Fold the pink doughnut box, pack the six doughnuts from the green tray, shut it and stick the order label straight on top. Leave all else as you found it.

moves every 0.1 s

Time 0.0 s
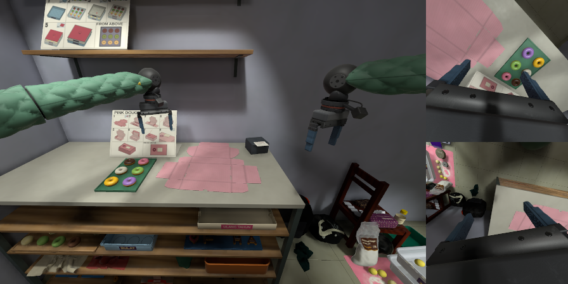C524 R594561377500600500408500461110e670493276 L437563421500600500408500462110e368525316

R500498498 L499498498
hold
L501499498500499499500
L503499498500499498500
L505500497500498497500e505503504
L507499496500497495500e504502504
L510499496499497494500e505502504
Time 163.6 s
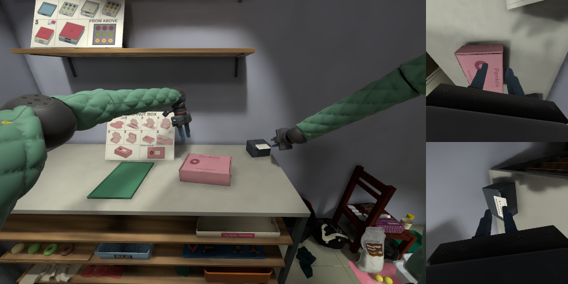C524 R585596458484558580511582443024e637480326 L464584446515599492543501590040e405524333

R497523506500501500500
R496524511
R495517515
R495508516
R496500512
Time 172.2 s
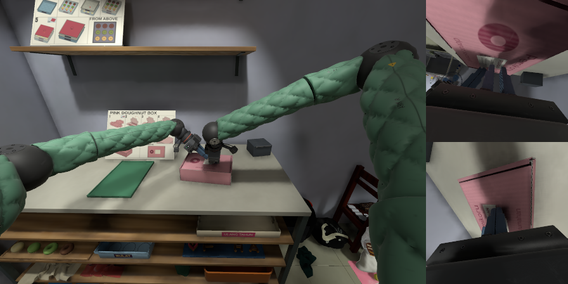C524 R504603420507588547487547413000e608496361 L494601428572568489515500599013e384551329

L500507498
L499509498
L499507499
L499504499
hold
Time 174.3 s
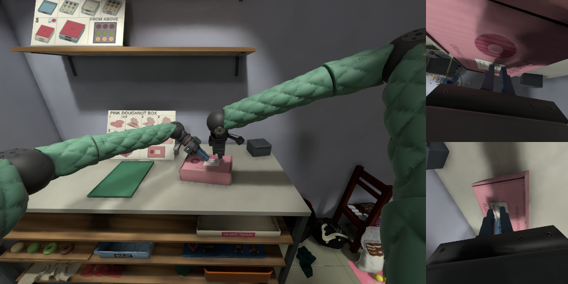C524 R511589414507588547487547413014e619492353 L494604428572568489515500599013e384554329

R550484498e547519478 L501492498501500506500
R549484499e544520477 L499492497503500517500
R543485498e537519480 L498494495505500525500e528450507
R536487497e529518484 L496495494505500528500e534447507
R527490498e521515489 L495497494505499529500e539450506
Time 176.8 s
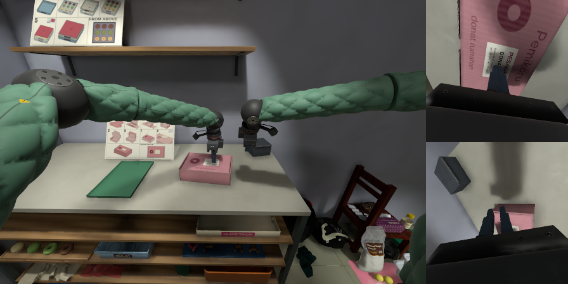C524 R539581413507588546487547413014e647505336 L502605423500600502515498599000e418511332

L507502497
L502506498
L499505499
hold
L499499499
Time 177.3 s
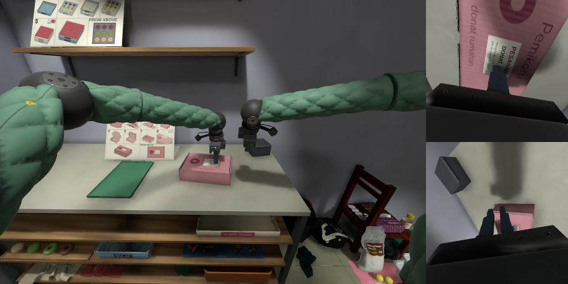C524 R539581413507588546487547413014e647505336 L504606423500600502515498599000e419513333

L499494499
L499491499
L499492498
hold
hold
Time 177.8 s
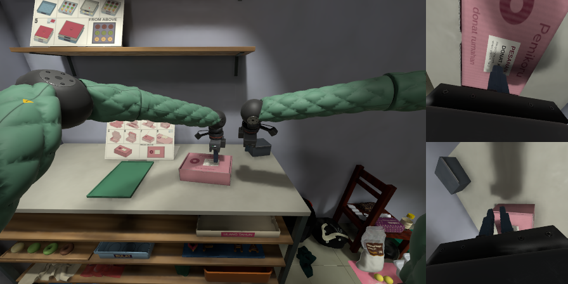C524 R539581413507588546487547413014e647505336 L503604422500600502515498599000e419512332

hold
L500498499500500500528
hold
hold
hold
hold
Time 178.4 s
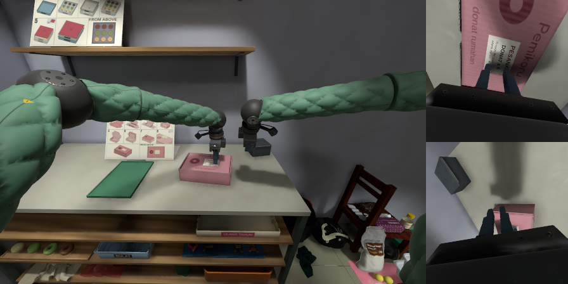C524 R539581413507588546487547413014e647505336 L504604422500600502515498599028e419512332

hold
L499500499
L499502499
L499504499
L500506498e507511505
L500505498e507509504
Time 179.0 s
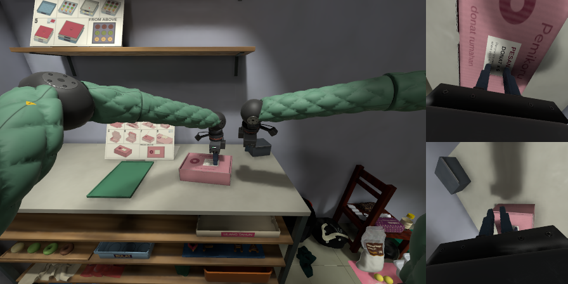C524 R539581413507588546487547413014e647505336 L503606422500600502515498599028e419513333

hold
L495499499
L486494500500500500500
L481492501
L485495501
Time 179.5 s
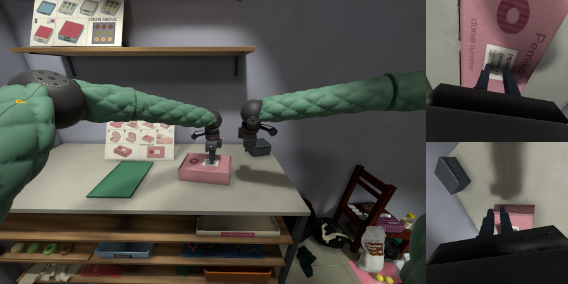C524 R539581413507588546487547413014e647505336 L498605423500600502515498599028e416512332

L492502499
L497506499
L499505499
hold
L495499499e505506503
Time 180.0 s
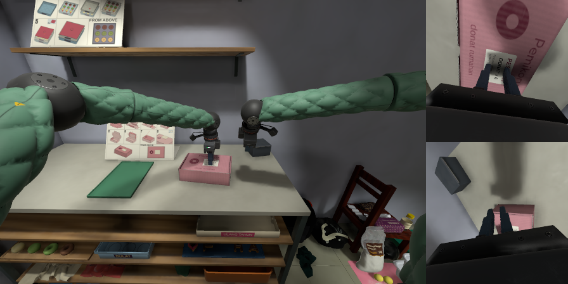C524 R539581414507588546487547413014e647505336 L497607424500600502515498599028e415513332

L486494500e499503501
L482492501
L485496501
L492502499
L497505499
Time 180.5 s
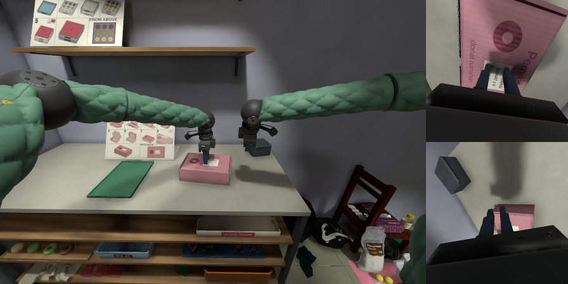C524 R539581413507588546487547413014e647505336 L491606424500600502515498599028e411512331

L499504499
L500502499
L500499498
L500494498
L500492498
hold
